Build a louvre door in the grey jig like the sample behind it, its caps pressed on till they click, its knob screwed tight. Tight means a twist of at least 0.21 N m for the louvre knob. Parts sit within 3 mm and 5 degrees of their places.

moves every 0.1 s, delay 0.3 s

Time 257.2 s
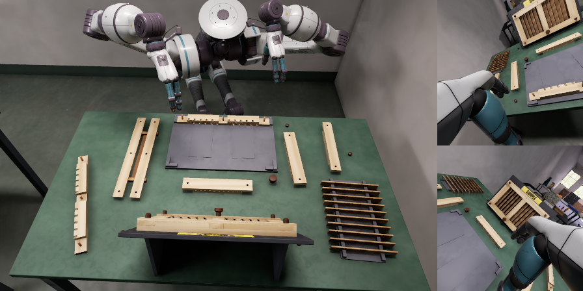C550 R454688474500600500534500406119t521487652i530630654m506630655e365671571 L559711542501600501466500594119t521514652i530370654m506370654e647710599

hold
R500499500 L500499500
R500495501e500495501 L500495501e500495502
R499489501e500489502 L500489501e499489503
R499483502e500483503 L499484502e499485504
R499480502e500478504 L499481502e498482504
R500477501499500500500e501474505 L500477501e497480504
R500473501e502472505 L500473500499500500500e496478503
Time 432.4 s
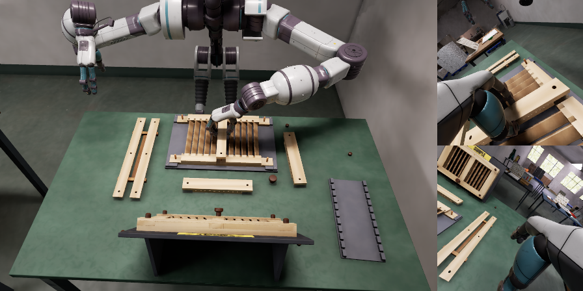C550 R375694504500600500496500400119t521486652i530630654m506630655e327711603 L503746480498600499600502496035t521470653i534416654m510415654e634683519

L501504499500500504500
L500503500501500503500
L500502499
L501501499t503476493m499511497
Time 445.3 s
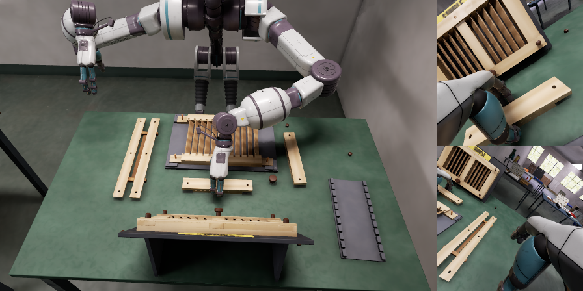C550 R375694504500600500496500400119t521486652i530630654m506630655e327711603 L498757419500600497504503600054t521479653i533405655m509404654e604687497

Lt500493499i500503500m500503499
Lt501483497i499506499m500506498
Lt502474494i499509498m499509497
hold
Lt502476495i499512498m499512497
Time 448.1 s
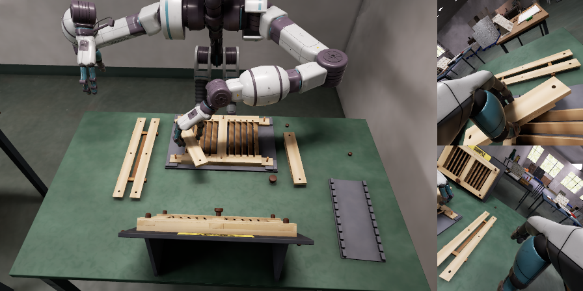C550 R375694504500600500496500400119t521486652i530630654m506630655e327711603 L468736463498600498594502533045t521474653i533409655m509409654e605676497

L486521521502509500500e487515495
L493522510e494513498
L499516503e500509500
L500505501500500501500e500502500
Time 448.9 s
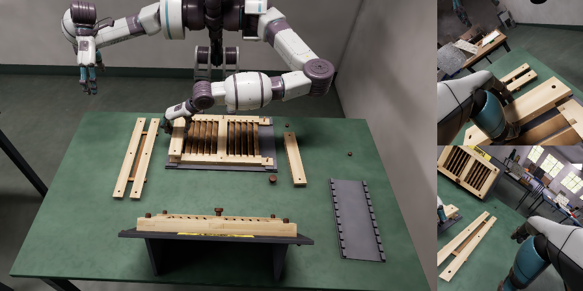C550 R375694504500600500496500400119t521486652i530630654m506630655e327711603 L455745482498600500600502496045t521474653i533409655m509409654e594682492

L502502499500501504500
L502503499500501505500
L502504500
L500504500
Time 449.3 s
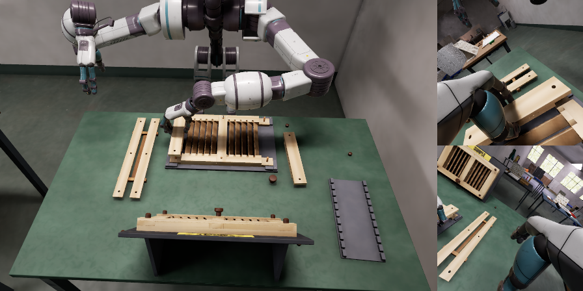C550 R375694504500600500496500400119t521486652i530630654m506630655e327711603 L455745482497600500600503496045t521474653i533409655m509409654e595683492

L498504500
L498503500t501476494
L500501498
L502501499
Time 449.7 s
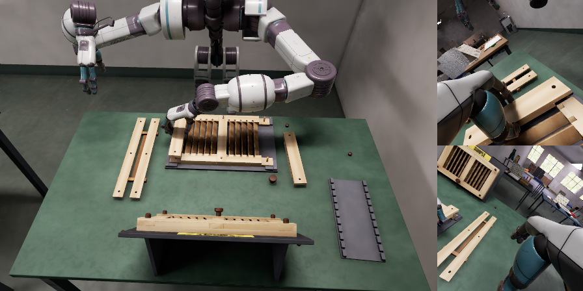C550 R375694504500600500496500400119t521486652i530630654m506630655e327711603 L455746482493600500600507495045t521474653i533409655m509409654e597686493

L503501500501500499500
L502502502
L499502502
L498502502500500499500
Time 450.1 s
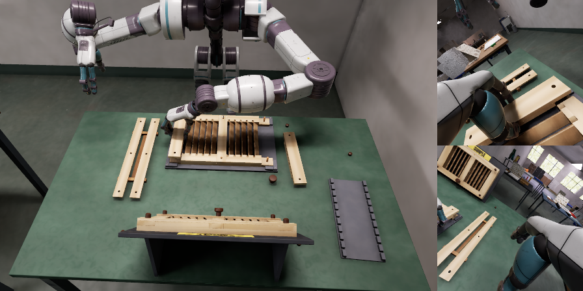C550 R375694504500600500496500400119t521486652i530630654m506630655e327711603 L455747482493600500600507495044t521473653i533409655m509409654e597686493

L497501500
L498500499500500499500
L499500499500500499500
L500500499500500499500
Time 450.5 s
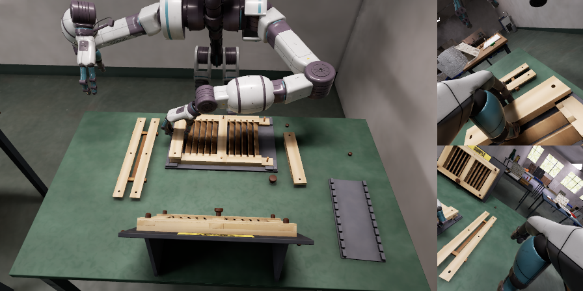C550 R375694504500600500496500400119t521486652i530630654m506630655e327711603 L455748482494600501600506495044t521473653i533409655m508409655e596686493

hold
hold
hold
L500500500499500500500
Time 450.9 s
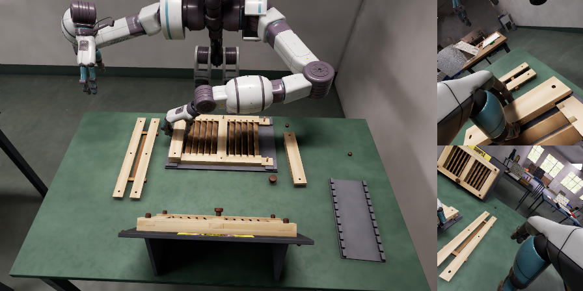C550 R375694504500600500496500400119t521486652i530630654m506630655e327711603 L455748482496600502600505495044t521474653i533409655m509409655e595686493

L500502499498500500500
L499503498
L499503498499500499500
L499503499499500499500
L499503499498500499500
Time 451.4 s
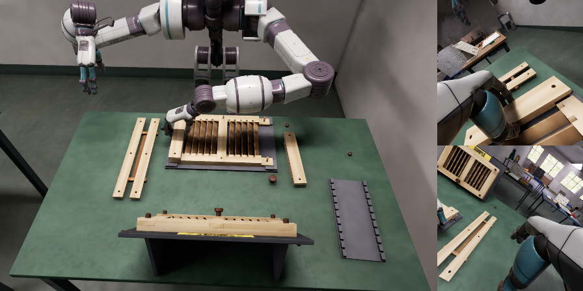C550 R375694504500600500496500400119t521486652i530630654m506630655e327711603 L455749482496600500600504495044t521474653i533409655m509409655e595686493

L499502501
L500501503
L500501503501500500500
L500501503
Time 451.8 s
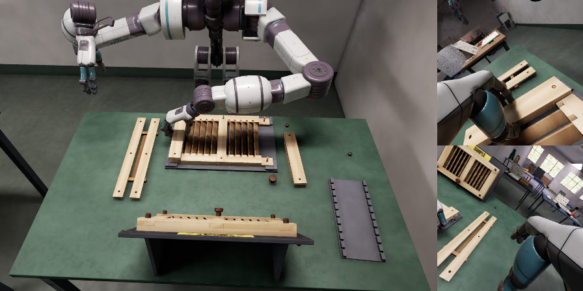C550 R375694504500600500496500400119t521486652i530630654m506630655e327711603 L455750482497600499600503495044t522474653i533409655m509409655e595686492

L499501500501500500500
L499502498501500500500
L500502497
L500502498
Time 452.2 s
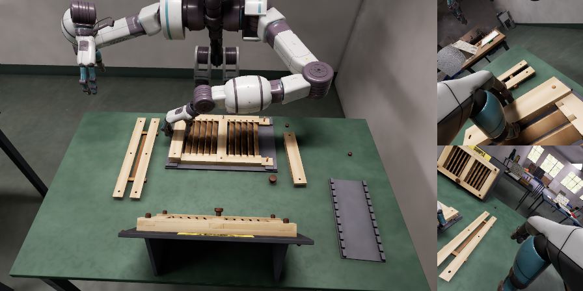C550 R375694504500600500496500400119t521486652i530630654m506630655e327711603 L455750482497600499600503495044t521474653i533409655m508409655e595686492

L501502500501500500500
hold
hold
hold
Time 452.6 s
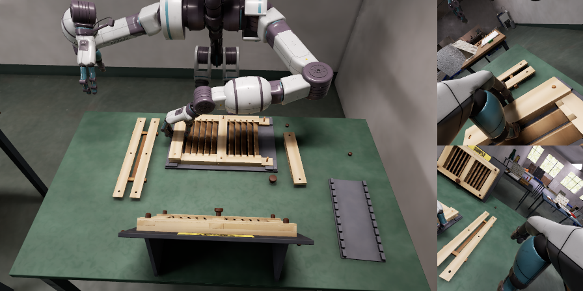C550 R375694504500600500496500400119t521486652i530630654m506630655e327711603 L455751482497600500600503495044t521474653i533409655m509409655e594687492

L500501500
L500499500501500500500
L500496499502500500500
L500495499501500501500
L500495498500500502500
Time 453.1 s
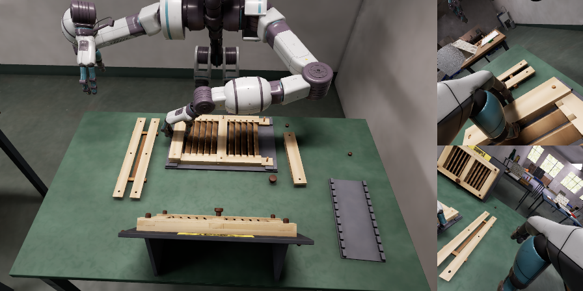C550 R375694504500600500496500400119t521486652i530630654m506630655e327711603 L455751482497600500600503495044t521473653i533409655m508409655e594687492

Le502497501
hold
L499499499
L498501499499500499500
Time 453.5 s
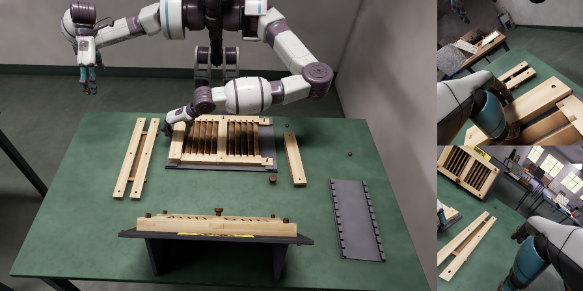C550 R375694504500600500496500400119t521486652i530630654m506630655e327711603 L455750482497600502600504496044t521474653i533409655m508409655e595687493

L498502499
L499502499499500499500
L499502501
L500501503
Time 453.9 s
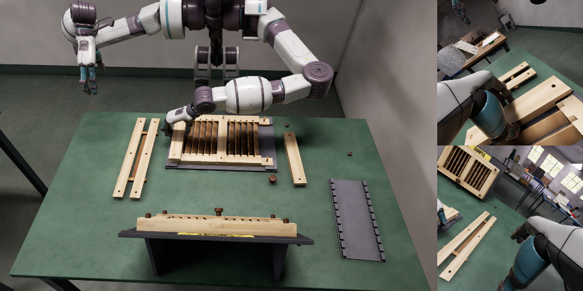C550 R375694504500600500496500400119t521486652i530630654m506630655e327711603 L455749482496600502600504495044t521474653i533409655m509409655e595686492

L500501504
L499501503501500500500
L499501500
L499502497
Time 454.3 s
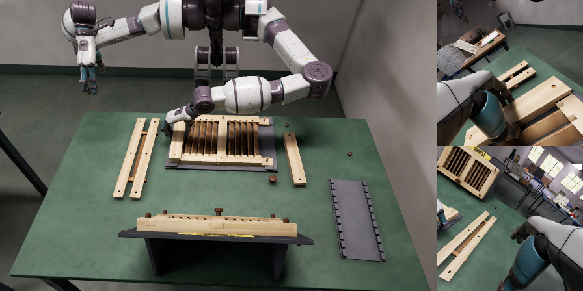C550 R375694504500600500496500400119t521486652i530630654m506630655e327711603 L455750482497600501600503495044t521474653i533409655m509409655e594686492

L500502497
L500502499
L500502500
hold
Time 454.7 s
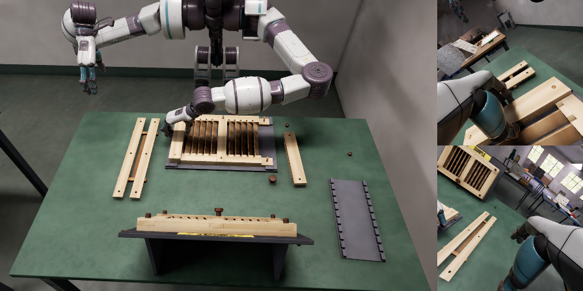C550 R375694504500600500496500400119t521486652i530630654m506630655e327711603 L455751482497600502600503496044t521474653i533409655m508409655e594687492

hold
Lt500477495i499513497m500511497
hold
L500500500
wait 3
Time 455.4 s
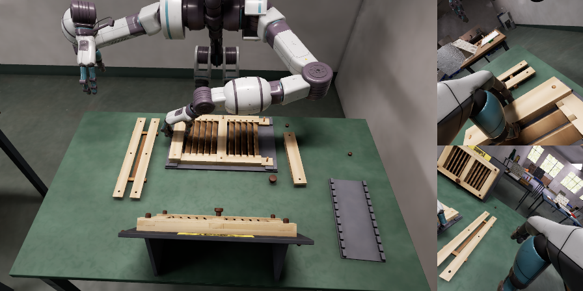C550 R375694504500600500496500400119t521486652i530630654m506630655e327711603 L455751482497600502600503496044t521474653i533410655m509409655e594687492

L500499500
hold
hold
L500500500
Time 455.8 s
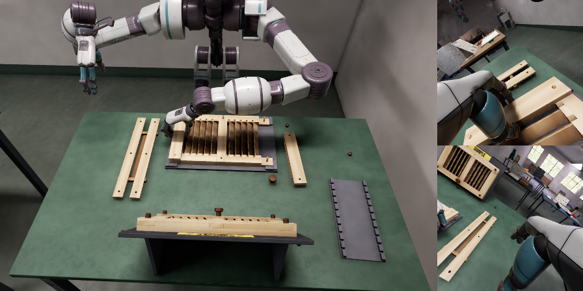C550 R375694504500600500496500400119t521486652i530630654m506630655e327711603 L455751482497600502600503496044t521474653i533410655m509409655e594687492

hold
Lt500488498i499506499m500506498
Lt500501500i500501500m500501500
Li500499500m500499500
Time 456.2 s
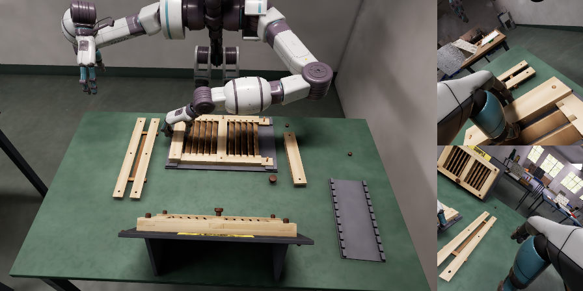C550 R375694504500600500496500400119t521486652i530630654m506630655e327711603 L455751482497600502600503496044t521474653i533410655m509409655e594687492

Lt500501500
Lt500501500i500499500m500499500
Lt500502500i500499500m500499500
L500501500t500506500i500495500m500495500
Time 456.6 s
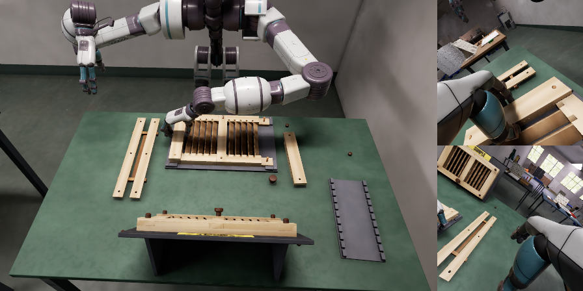C550 R375694504500600500496500400119t521486652i530630654m506630655e327711603 L454751482497600502600503496047t521475653i533408655m509408655e594687492

Lt500508500i500494500m500494500
Lt500509500i500496500m500496500
Li500499500m500499500
L501499500t500509501i500501500m500501500
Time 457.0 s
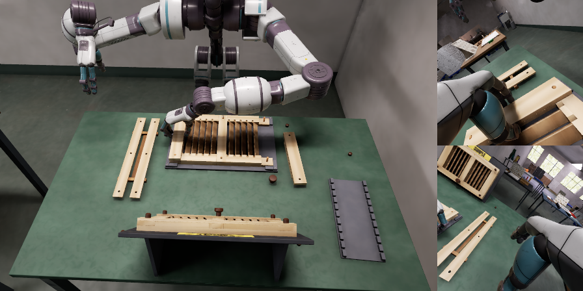C550 R375694504500600500496500400119t521486652i530630654m506630655e327711603 L454751482497600502600503496051t521476653i533405655m509405655e594687492

L502495500
L501487500t500503501
L500479500t500497500
L500474500501500500500t500496500
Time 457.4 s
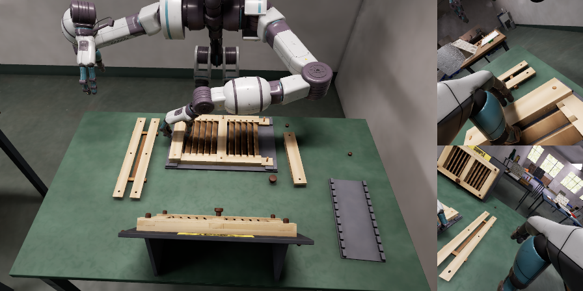C550 R375694504500600500496500400119t521486652i530630654m506630655e327711603 L454750482497600502600503496060t521483653i533403655m509403655e594687492

L500472500e500484499
L500478500t500498500
hold
L500498500
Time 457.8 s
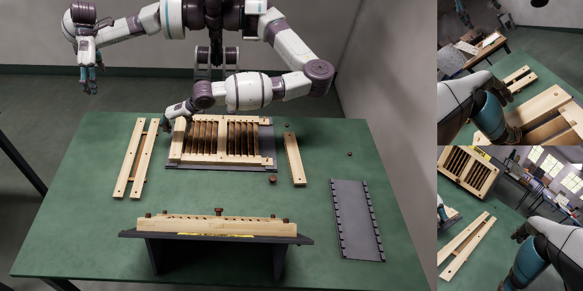C550 R375694504500600500496500400119t521486652i530630654m506630655e327711603 L455742482497600502600503496059t521482654i533403655m509403655e595684492

hold
hold
Li500499500
Lt519491500i501487500m500495501
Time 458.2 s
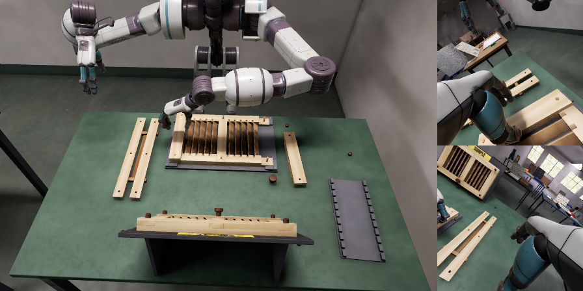C550 R375694504500600500496500400119t521486652i530630654m506630655e327711603 L455738482497600503600503496058t521481654i533403655m509403655e595680492

Lt551467492i503460494m500478502
Lt565440473i504435477m499438493
Lt548421453i503441471m498419475
Lt503418443i501466478m497435471
Lt481443459i500486488m498468477
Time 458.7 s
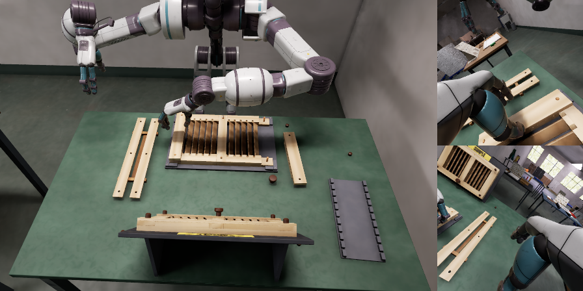C550 R375694504500600500496500400119t521486652i530630654m506630655e327711603 L455738482497600503600503496059t532477654i534396655m509400656e595680492

Lt486476482i500491491m499496496
Lt498501501i496506506m499510509
Lt499518513i489544529m499558526
Lt487534517i489586535m500611503
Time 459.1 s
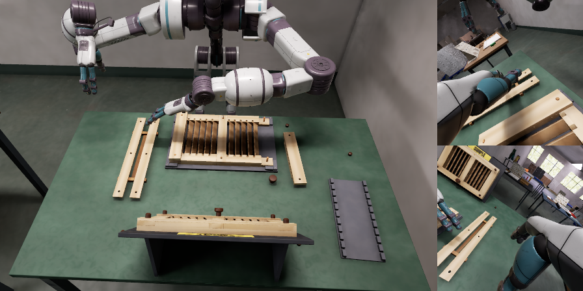C550 R375694504500600500496500400119t521486652i530630654m506630655e327711603 L455738482497600503600503496036t583379595i537330627m507314630e595680492

Lt471548511i493598520m502615457
Lt458554496i499572502m503571443
Lt467540492i500536495m502522461
Lt482521493i501511497m501504489
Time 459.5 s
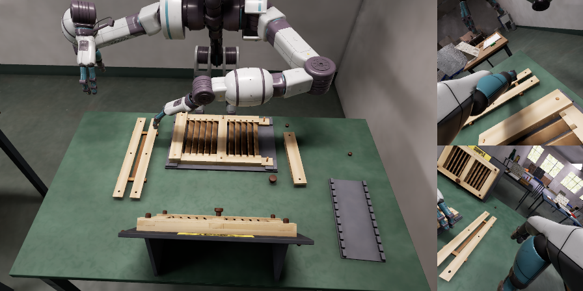C550 R375694504500600500496500400119t521486652i530630654m506630655e327711603 L455738482497600503600503496000t573390605i527367652m505374655e595680492

Lt491504495i501503499m500501493
L500502500t498501497m500500494
L499509498t498500498
L498516496
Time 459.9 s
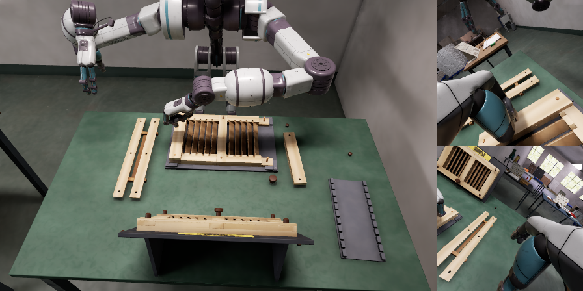C550 R375694504500600500496500400119t521486652i530630654m506630655e327711603 L455738482497600503600503496000t534445605i525437655m508446599e595680492

L498520497t499499497
L499519498t499498497
L500512500
L500504500t499498498
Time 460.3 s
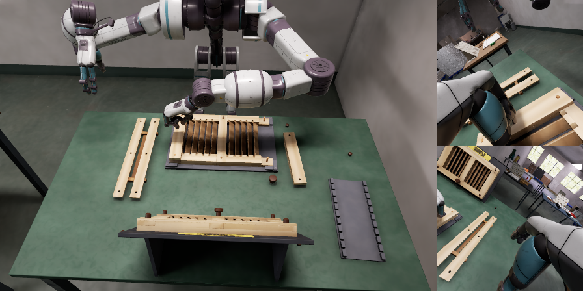C550 R375694504500600500496500400119t521486652i530630654m506630655e327711603 L454741481497600503600503496000t532447603i526440654m508446593e594682492

Lt499498499
L500500500500500499500t499498499
hold
hold
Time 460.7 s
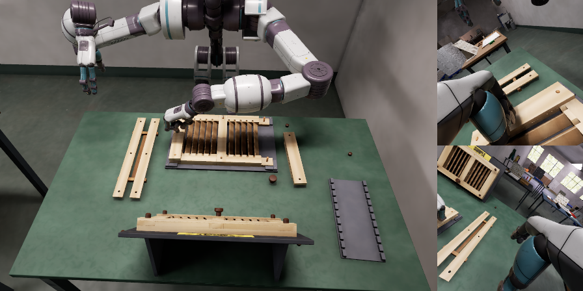C550 R375694504500600500496500400119t521486652i530630654m506630655e327711603 L454746481497600503600503496000t531447601i526441654m508446593e594685492

L500502500
L500503500
L500505500e500500500
L500506500
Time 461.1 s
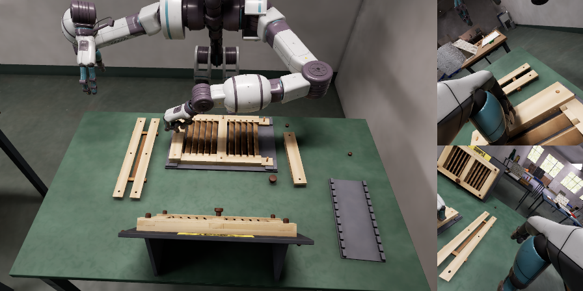C550 R375694504500600500496500400119t521486652i530630654m506630655e327711603 L454746481498600503600502496000t530447601i526441654m508446593e593685492

L500506500
L500506500
L500500500i499499500
hold
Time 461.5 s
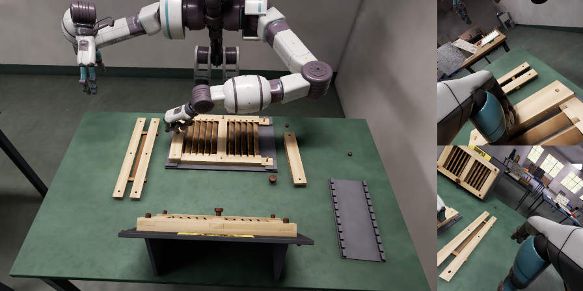C550 R375694504500600500496500400119t521486652i530630654m506630655e327711603 L454747481498600503600502495000t530446601i526441654m508446593e593685492

hold
hold
hold
Li500498501
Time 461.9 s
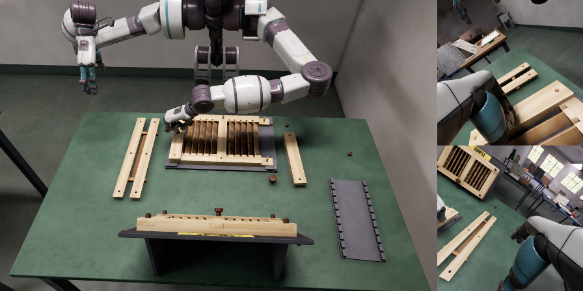C550 R375694504500600500496500400119t521486652i530630654m506630655e327711603 L454747481498600503600502496000t530446601i526441653m508446593e593686492

L499501500
L498502500
L499503500i500499500
L502503500
L504503500
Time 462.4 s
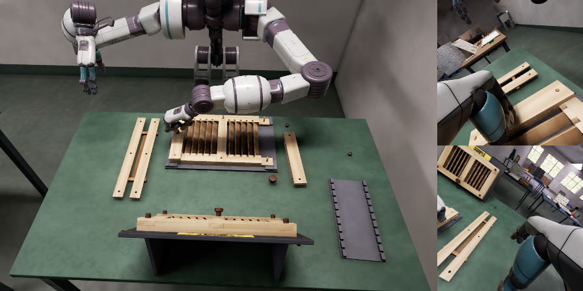C550 R375694504500600500496500400119t521486652i530630654m506630655e327711603 L454747481498600503600502496000t530446600i526440654m508446593e593686492

L502503498i499498501
L499503498i499498501
L499503500i499499500
L500504503500500500500
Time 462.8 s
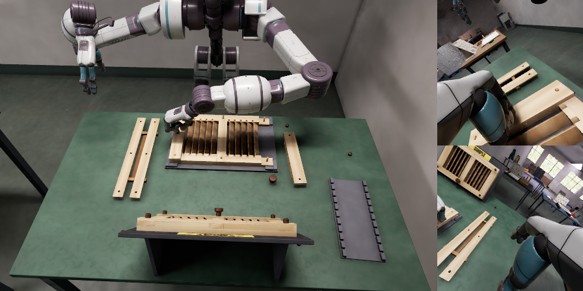C550 R375694504500600500496500400119t521486652i530630654m506630655e327711603 L454748481498600503600503495000t530446600i526440654m508446593e593686492

hold
L500504500
L500505499
L500508499
